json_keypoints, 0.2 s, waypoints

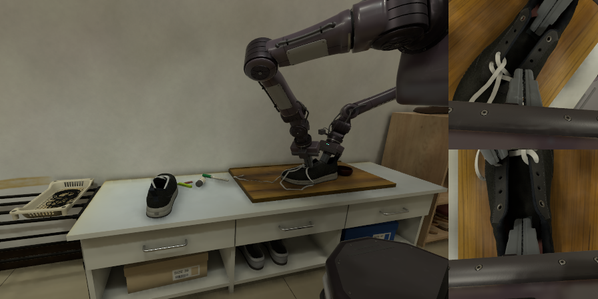R 490 7 483, -5 44 -90, 100 10 0, 0. L 456 97 510, 21 -49 -84, -79 -59 15, 2. Base. Camera -331 704 808, 94 -25 -25, -25 -97 2
{"right": {"points": [495.8, -44.9, 591.2, 480.3, 6.3, 483.3, 500.2, 8.3, 483.2]}, "left": {"points": [430.5, 156.8, 610.8, 447.4, 91.0, 511.3, 464.7, 103.9, 508.1]}, "base": [0.0, 0.0, 0.000]}

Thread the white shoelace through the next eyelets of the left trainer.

{"right": {"points": [495.7, -44.8, 591.1, 477.7, 6.2, 483.2, 502.6, 8.6, 483.2]}, "left": {"points": [434.9, 162.1, 609.0, 445.7, 90.7, 512.5, 463.3, 104.6, 507.0]}, "base": [0.0, 0.1, 0.000]}
